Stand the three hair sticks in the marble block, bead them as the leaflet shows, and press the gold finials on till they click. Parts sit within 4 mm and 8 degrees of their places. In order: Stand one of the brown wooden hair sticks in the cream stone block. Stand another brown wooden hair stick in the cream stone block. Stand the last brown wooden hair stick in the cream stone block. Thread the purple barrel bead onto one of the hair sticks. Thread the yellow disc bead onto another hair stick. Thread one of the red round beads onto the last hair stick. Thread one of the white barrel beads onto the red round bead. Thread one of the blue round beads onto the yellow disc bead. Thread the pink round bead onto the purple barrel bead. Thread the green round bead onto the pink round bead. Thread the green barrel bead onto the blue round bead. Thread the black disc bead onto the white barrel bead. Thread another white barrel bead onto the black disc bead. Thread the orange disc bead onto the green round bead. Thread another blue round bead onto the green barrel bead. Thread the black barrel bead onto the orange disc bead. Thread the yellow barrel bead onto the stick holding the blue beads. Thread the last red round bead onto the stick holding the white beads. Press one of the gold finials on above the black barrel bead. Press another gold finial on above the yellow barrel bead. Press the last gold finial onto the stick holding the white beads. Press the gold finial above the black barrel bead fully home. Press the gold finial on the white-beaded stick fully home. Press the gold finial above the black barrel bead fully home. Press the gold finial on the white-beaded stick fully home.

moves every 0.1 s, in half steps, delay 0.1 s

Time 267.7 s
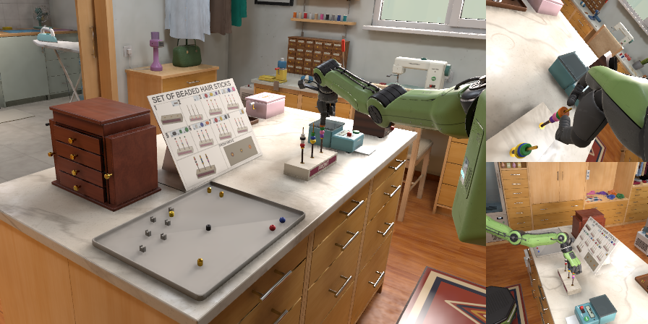C521 R577598610509600499522499598013t518527608i518565607m506544566r490541559e599560520

R502454498500494500500t500500499m500500506r500499505
R500466498500494500500m500500504r500499503
R500482498m500500503r500500502
hold
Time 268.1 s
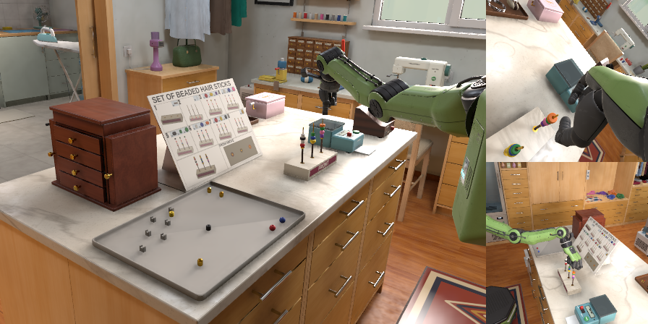C521 R577589610509600499518499598014t517526606i517568607m506544573r490540565e600558521

R500502498
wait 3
Rt500499501i500501502
Rt500494509i498508511
Rt500482517i497523517
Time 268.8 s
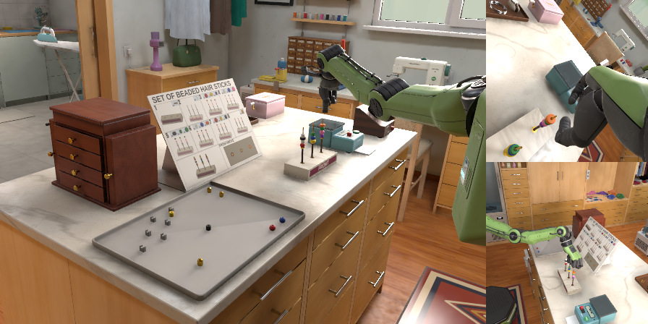C521 R577589610509600499518499598015t517526607i517569609m506544574r490540566e600558521

Rt499470515i498530513
Rt498471508i500524505
Rt499479500
Rt499491499i501506499
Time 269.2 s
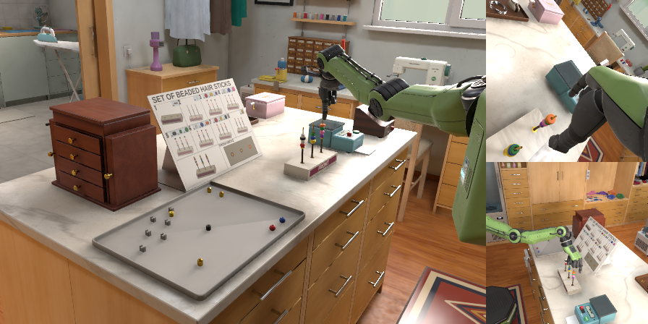C521 R577589610509600499518499598064t516494624i515601625m506544574r490540566e600558521

Rt499496499
hold
hold
R482500485501496496500t500508501i500492501
R462496468501492492500t500512501i500489501
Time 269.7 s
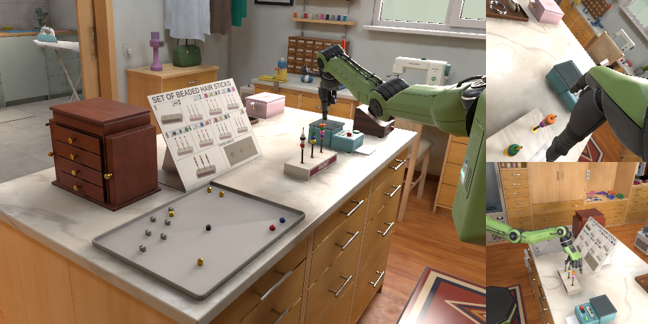C521 R577589610509600499518499598071t515488623i515605624m506544574r490540566e600559521

R441496447502488488500t500514501i500487501
R431498430502484486500t500513500i500487500
R427502415502482486500t500513500i500487500
R430506409504480488500t500513500i500488500
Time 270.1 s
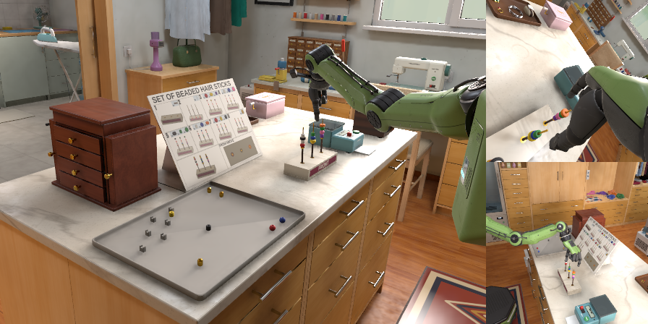C521 R565588598518598502508496600045t515505624i515587625m506544574r490540566e598569517

R435512404505480491500t500512500i500487500
R441518403505480493500t500510500i500488500
R450526400505480495500t500509500i500489500
R456534399503478496500t500509500i500495500
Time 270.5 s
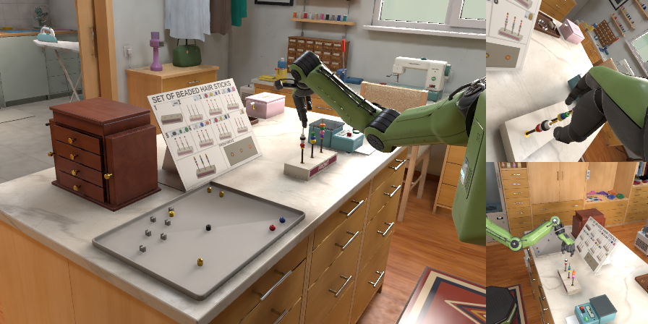C521 R552590579523597510493492599023t515519624i515572625m506544574r490540566e599581513

R462540398502480498500t500501500
R468542398500480500500t500502499i500495499m500500499
R470542397499480504500t500502500i500498500m500500501
R474542395499480506500t500503500i500498500m500499500
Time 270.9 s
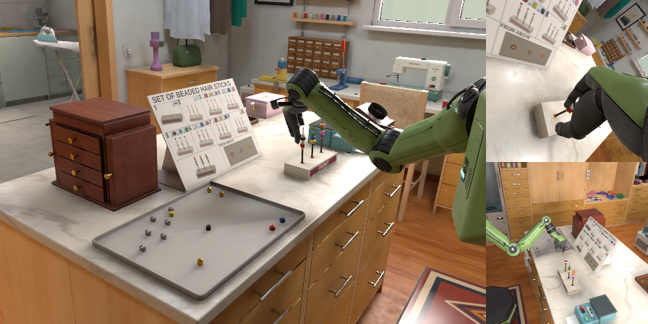C521 R545598557522596515478490597016t515524624i515566625m506544574r490540566e602593506

R479542394497482508500t500507499i500495499m500500497r500500498
R479544394494482511500t500501500i500499500m499500500r500500501
R481542394492484513500t500504499i500496499m500500499r500500499
R483542395490484515500t500498501i500503501m500500502r500500501
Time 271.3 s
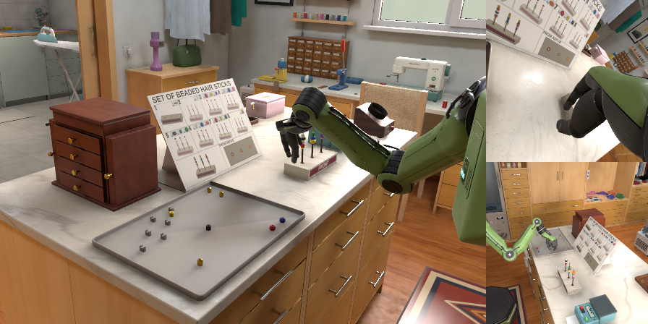C521 R541607536513598516465489593010t515529624i516564625m506543573r490540565e607603498

R485542395486486516500
R487544395484488516500
R488546399482492516500i499501500
R491546410482494516500
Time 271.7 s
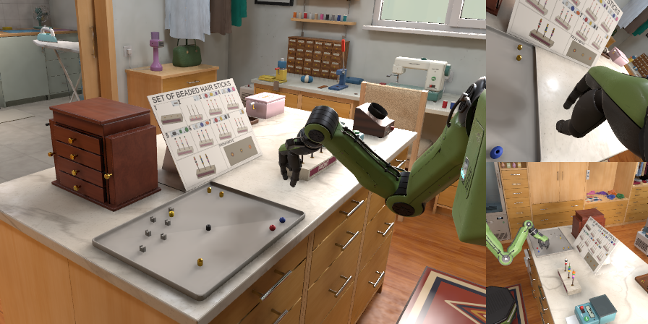C521 R538615514501600507457494590013t515527625i516566626m506543574r490540566e610613486

R491540432484498514500
R494534455487500508500
R495522475
hold
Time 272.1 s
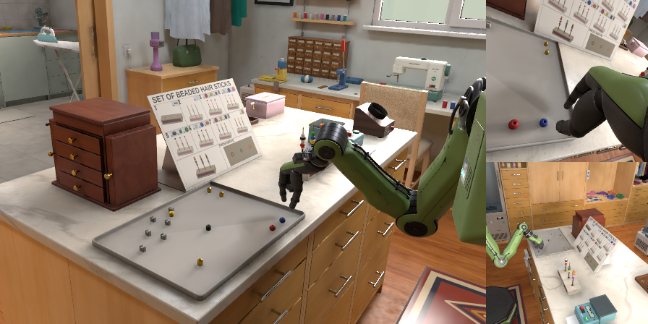C521 R537623501493600497457500590013t515527625i515566625m506543574r490540566e613618478

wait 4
R498502500
hold
hold
hold
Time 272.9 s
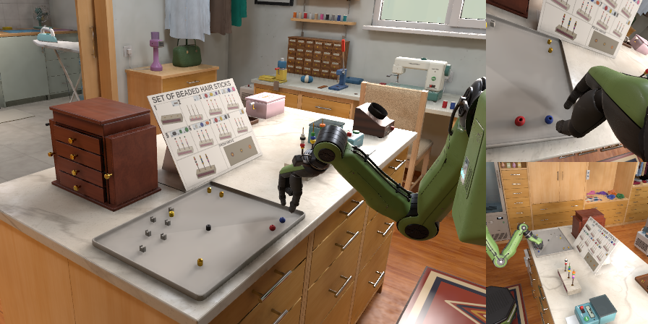C521 R537623501493600496456500590013t515527625i515566625m506543574r490540566e612618478

R489518492500492500500
R482534485500484500500
R484544486500484500500
R493540491500490502500
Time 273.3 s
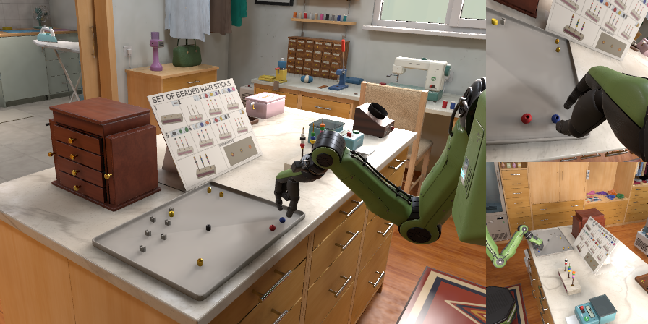C521 R534628499493600496449500586013t515527625i515566625m506543574r490540566e613620475

R499526496
R500512498500498500500
hold
hold
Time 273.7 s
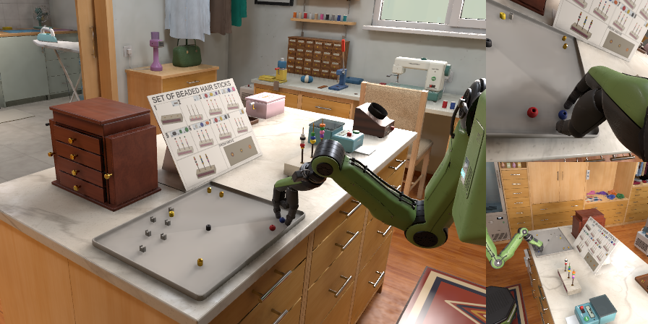C521 R534631498493600496447500585013t515527625i515566625m506543574r490540566e615620474

R498502498t500506500i500496500
Ri501495500
Rt500506500i501495500
Rt500506500i501495500
Rt500505500i500495500
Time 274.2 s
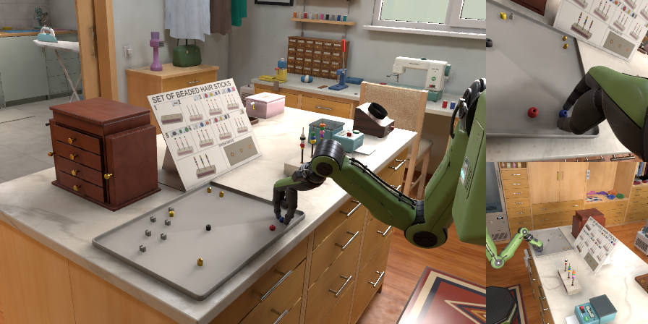C521 R534631498493600496447500585005t515533625i516562626m506543574r490540566e615620473

Rt500503499i500497499
Rt501507497i501493497m500500498r500500498
Ri501493497m500500497r500500497
R500500500t501509498i501491498m500500497
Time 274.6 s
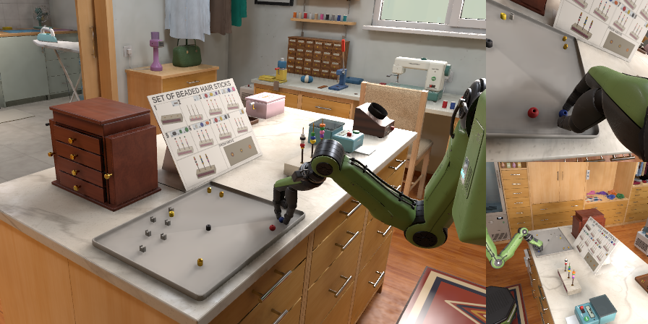C521 R534631498493600495447500585003t515534624i516560625m506544573r490541565e615620473

R500482500500504500500t501509498i501492498m500500497r500500497
R499460504502508500500m500500497r500500497
R503444525506510501500m500500497
R509440550512512500500m500500497r500500497
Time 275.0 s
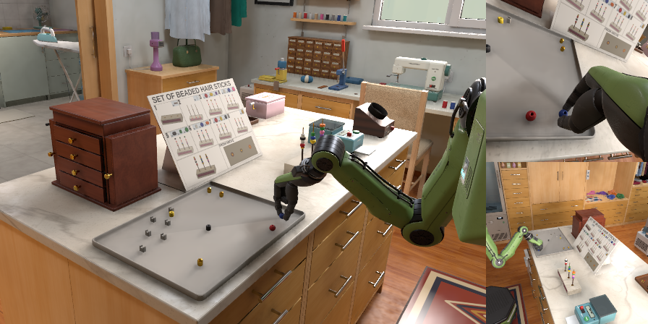C521 R534625499493600496450499587003t515534625i516560626m506544569r490541561e612619477

R516444573517516496500
R520452588517520492500m500500497r500501498
R521456596518522490500
R522458598516524490500
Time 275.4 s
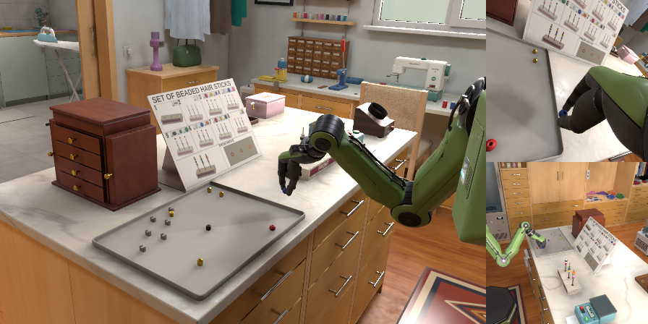C521 R538614515496600509461491592003t515534625i516560625m507544566r490541558e610610490

R526460599515526492500
R528460599513526494500
R530460599511528495500
R530460599510530497500
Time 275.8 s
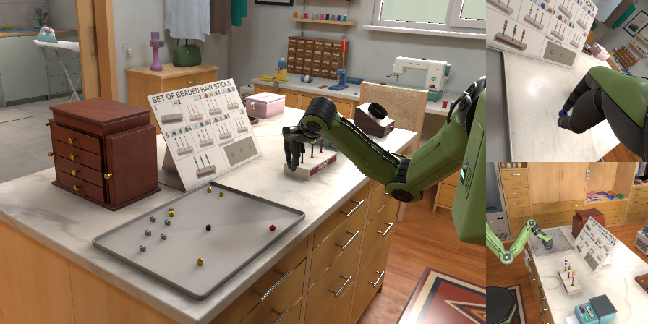C521 R543605537504598518478483596003t515534625i516560625m507544565r490542558e610600502

R535460598508532499500
R537458596506534501500
R539458592504536503500
R542458591501536504500
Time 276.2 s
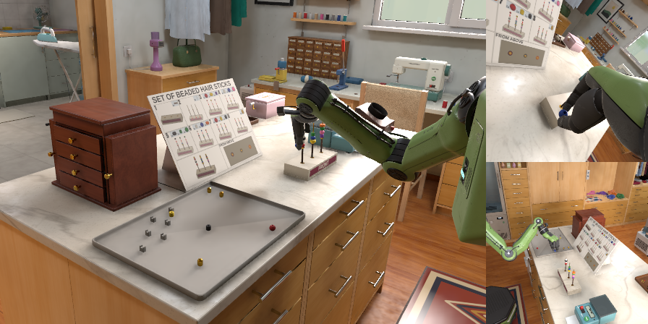C521 R550596557509597520501479598003t515534625i516560625m507544565r490542558e609589510

R544462585499536508500
R546466577499536510500
R545472569496536512500
R545478565496536514500
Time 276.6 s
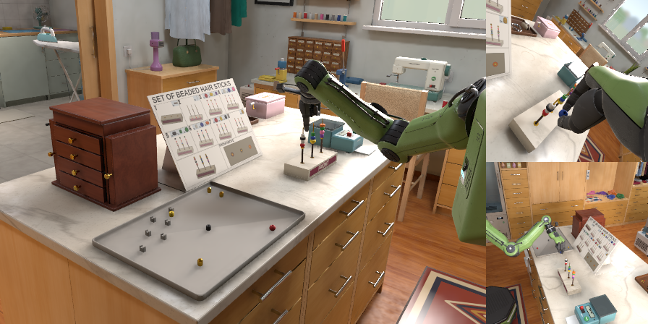C521 R559588575508598516528482594003t515534625i516560625m507544565r490542558e606580515

R544482561496536514500
R542488557494534515500
R539494550492532515500
R535502541492528515500
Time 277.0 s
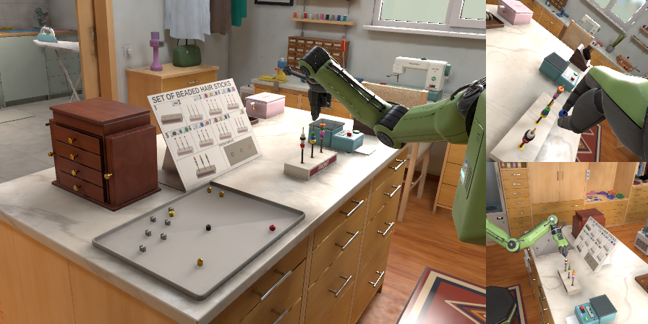C521 R567584587501600510553491584003t515534625i516560625m507544565r490542558e604571518

R522508527494522513500
R514512516497514510500
R507510507497508504500
hold
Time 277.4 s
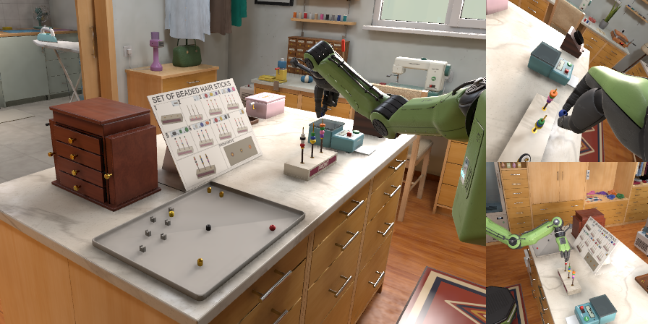C521 R571586593494600505565500576003t515534625i516560625m507544565r490542558e602568519

hold
hold
R487508506500490500500
R474514512500480500500
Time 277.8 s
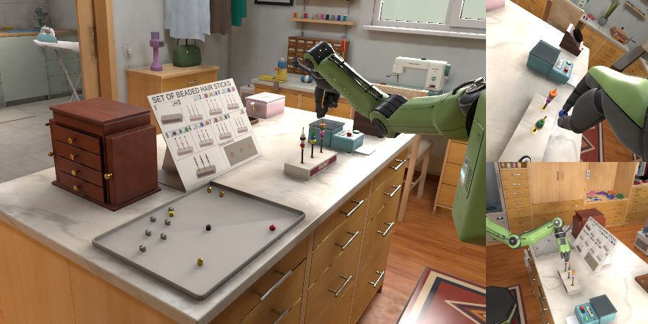C521 R570586593493600505563500577003t515534625i516560625m507544565r490542558e602568519

R474518510500482500500
R483516508502488500500
R493516503
R498516500500500500500
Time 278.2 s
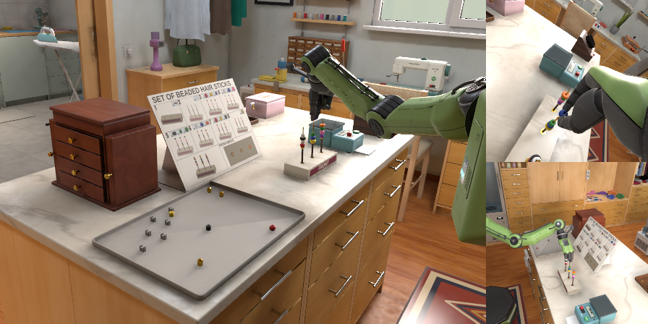C521 R566589595493600505556500583003t515534625i516560625m507544565r490542558e600569518

R500516498
R500516500500502500500
R500512500
hold
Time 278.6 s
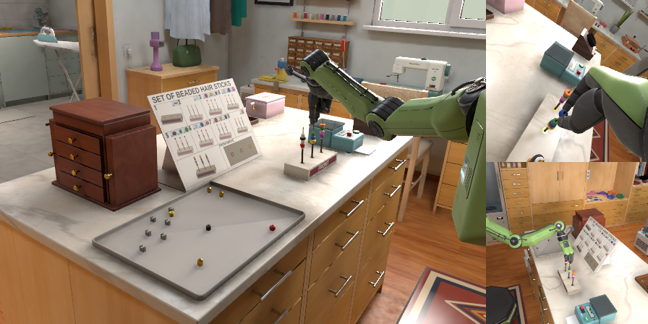C521 R566592596493600505557500582003t515534625i516560625m507544565r490542558e599569518

hold
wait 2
R500510498
R500520498500502500500
R500526498
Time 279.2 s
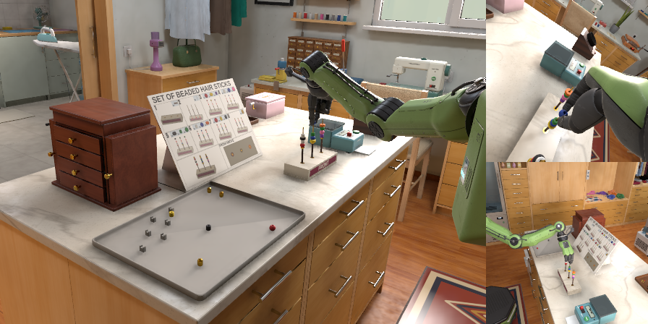C521 R566594595493600505557500582003t515534625i516560625m507544565r490542558e599570517

R500526498500502500500
R498524498500502500500
R498520498
R500514500500502500500
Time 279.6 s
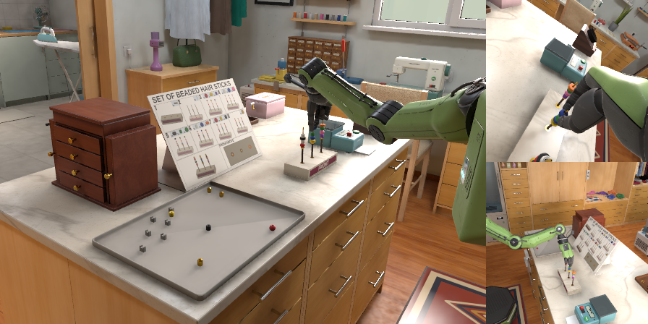C521 R566598595494600505558500581002t515535625i515561626m507544565r490542558e599572517

R502508498500504500500
R502504498
hold
hold
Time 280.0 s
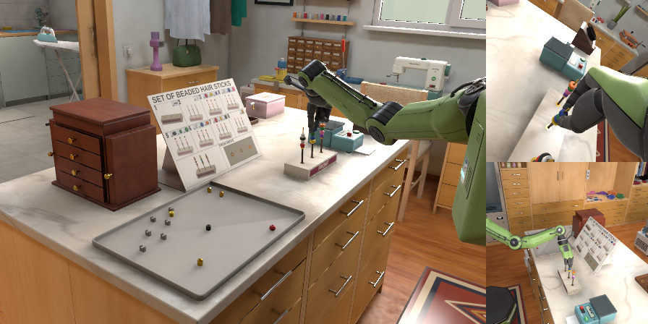C521 R566599595494600505560500580002t515535625i515560626m507544565r490542558e600572517

hold
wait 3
R500500498t501504499i501496499
R500498498t500501500i500499500
Rt500498500i500501500
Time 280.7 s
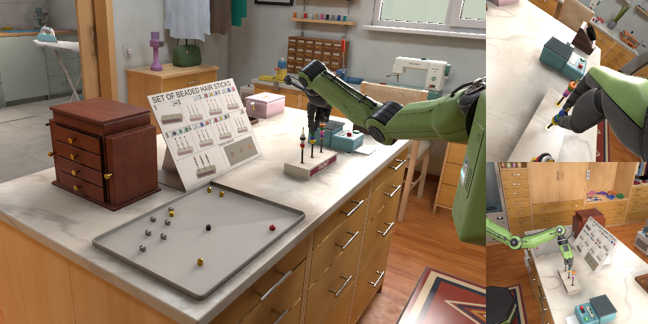C521 R566599595494600505560500580003t515535625i516561626m507544565r490542558e600572517

R500496500t500497500i499503500
R500486500500498500500t500496500i499504500
R500474498500496500500t500494500i499505500m500500502r500499502
R500458498500494500500t500496500i500502500m500500505r500499505
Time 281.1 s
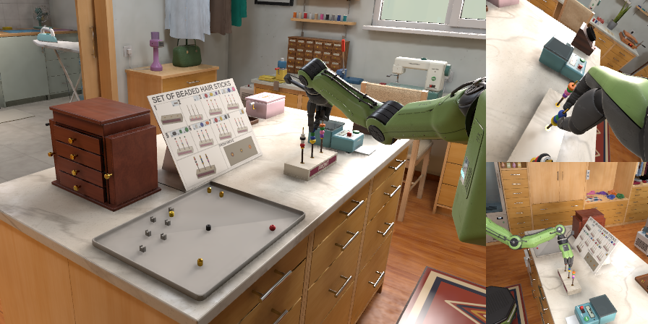C521 R566597595493600505559500581008t515531625i515565626m507544565r490541558e600571517

R502448498500492500500r500499506
R502452500500490500500m500501504r500500505
R500462498500492500500m499501503r500500503
R500480498r500500502
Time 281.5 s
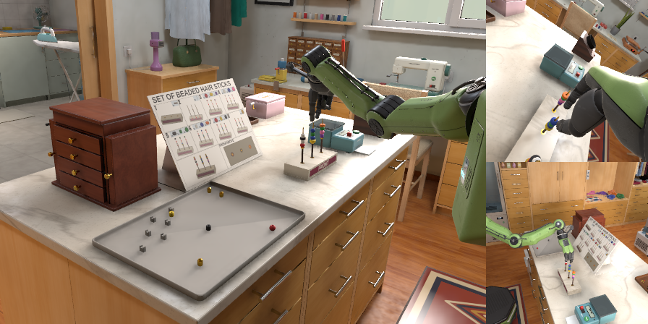C521 R566587595493600504554500584012t515528625i515566626m507544570r490540564e599567518

R500494498500498500500m500500502
Rm500500502
hold
Rm500500501
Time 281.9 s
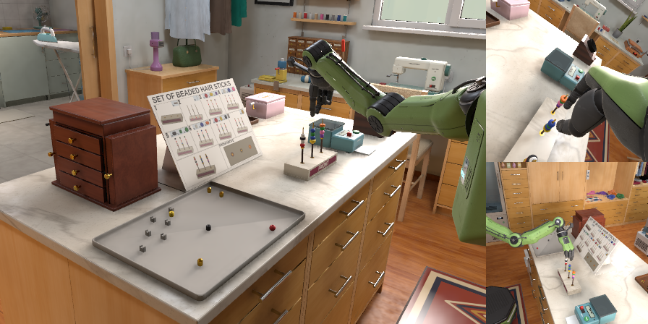C521 R566585595493600504553500585012t515528625i515566626m506544574r490540566e599567518

Rm500499501
hold
R502504498
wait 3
Rt501499500i500502500
Rt500491501i499512501
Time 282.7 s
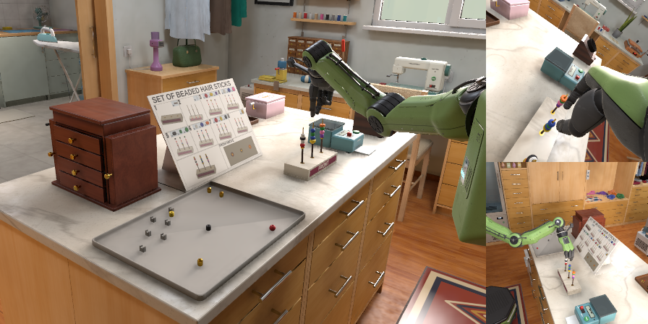C521 R566585595493600504553500585012t515528625i515566626m506543574r490540566e599567518

Rt500477502i499526501
Rt500468500i500532499
Rt501470497i501525497
Ri501514496
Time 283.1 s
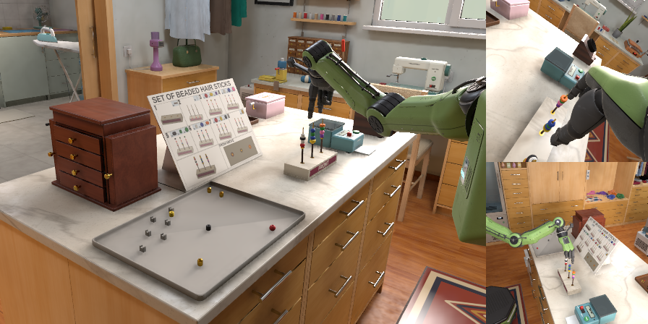C521 R566585595493600504553500585060t515497625i515600626m506543574r490540566e599567518

hold
Ri500503499
hold
hold
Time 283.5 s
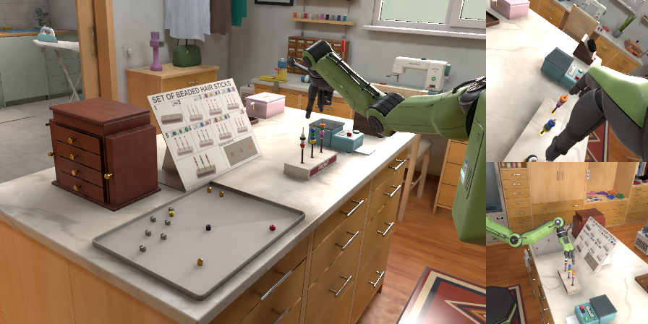C521 R566585595493600504553500585070t516488623i515604624m506543574r490540566e599567518

R488508486498494498500t500507501i500490501
R472516472495486493500t500511501
R454526453491478491500t500514500i500488500
R442530441490472488500t500511496i500488490
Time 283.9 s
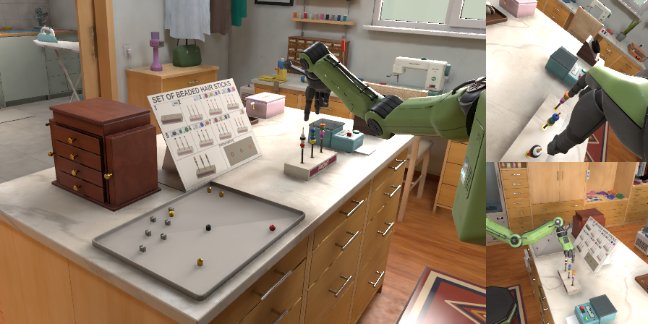C521 R561587590497600500545501589054t516499624i515593625m506543574r490540566e597570517

R435534432488468488500t499511490i500488485
R433534430488464488500t500512483i501489484
R433534428489464490500t500510486i501490491
R434534426491464491500t501512492i501489497
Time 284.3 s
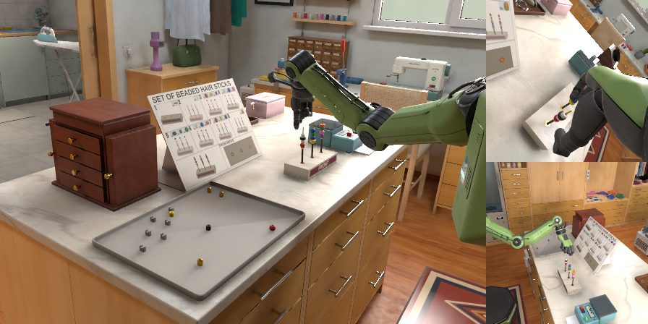C521 R548594575507600493522505597030t516515609i516577608m506543574r490540566e592577512

R434532424491464493500t501511497i501490499
R434532424491462495500t502511499i501495500
R434532424493462495500t501505500i500499500
R436532422492462497500t499497500i500498499m500500499r500500499
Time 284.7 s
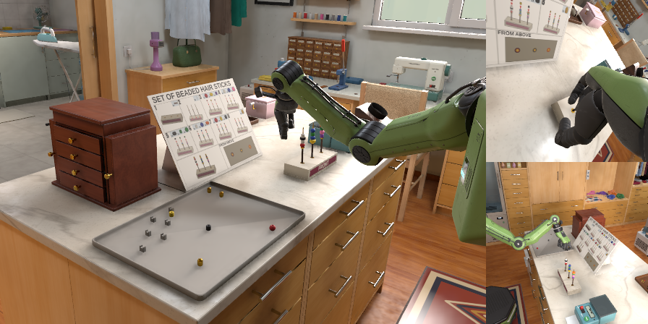C521 R535601559514599491495510599014t518527606i517568608m506543574r490540566e586585505

R437530420494462499500t499495500i500497500m500501500r500500501
R437530418494462499500t500501500
R437530418494462501500m500500501r500500501
R437530416495462503500t501504500
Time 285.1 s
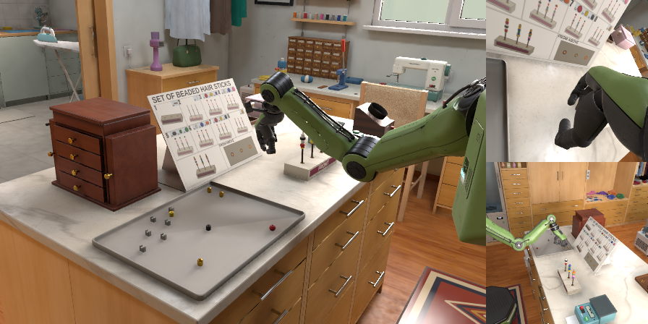C521 R522607542518598491468514594014t517526607i517565608m506544574r490540567e580592497

R437530414497462504500t500500499i500498499r500500499
R440530413497462506500t500502499i501496499m500500498r500500497
R440528413497464508500t500500499i500499500m500500499r500500499
R440528411497464508500t500503499i500498499m500500499r500500499
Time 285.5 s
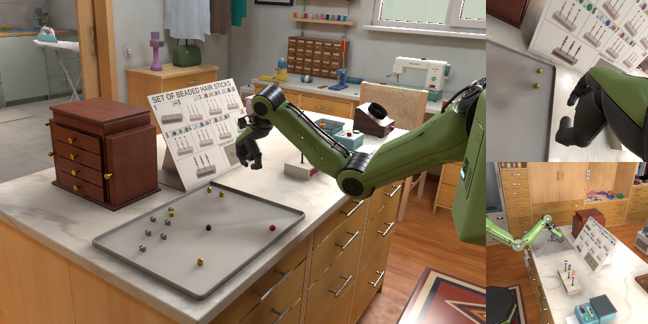C521 R510612524516599494444514581010t517528606i518563607m506543573r490540565e576599486

R442528407497462510500t500501501i499502501m500500501r500500502
R443530405498462512500
R443532405498464512500
R444532407498464514500i500501500
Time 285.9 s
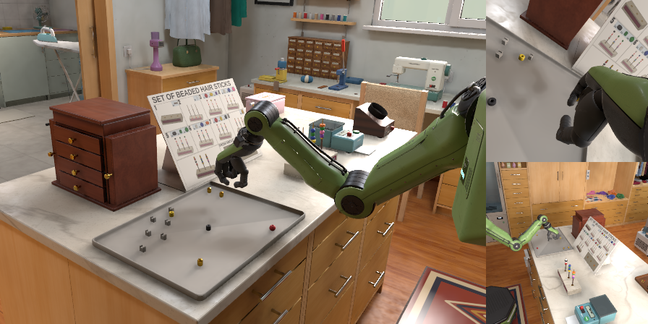C521 R498618505510599497423510563010t517529607i517565608m506543574r490540566e573605474

R450536410500466514500
R455540417502468514500
R469538437503476510500
R481532461503484507500
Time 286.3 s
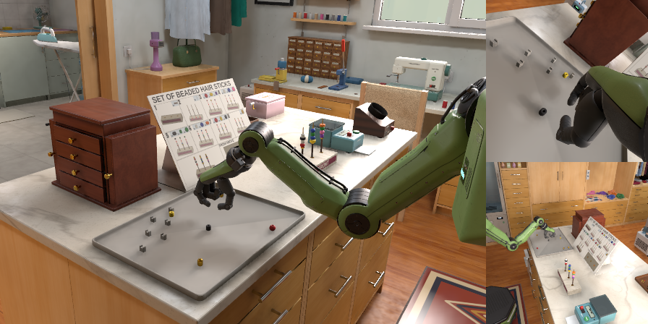C521 R489626489502600499410502544010t517529607i518565608m506543574r490540566e573611462

R491520480501492504500
hold
hold
hold
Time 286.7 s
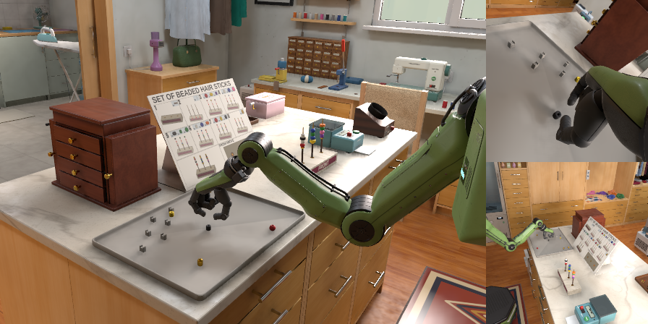C521 R488628487500600500409500541010t517529607i518565608m506543574r490540566e574612459

hold
R498502500
hold
R498500502
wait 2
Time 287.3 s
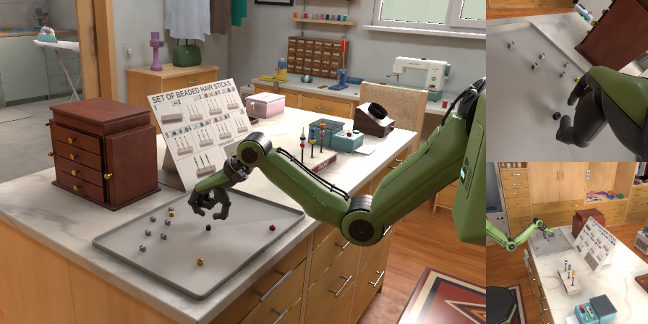C521 R487628487500600500409500541010t517529607i518565608m506543574r490540566e573612460

hold
R498520498500498500500
R497538495
R497544493500498500500
R496536497
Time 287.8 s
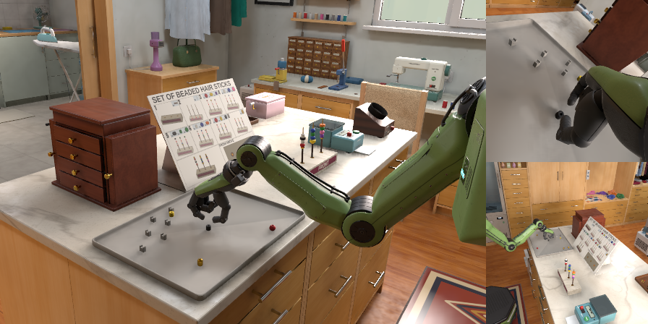C521 R487632487500600500408500540010t517529607i518565608m506543574r490540566e575613459

R500524498
hold
hold
hold
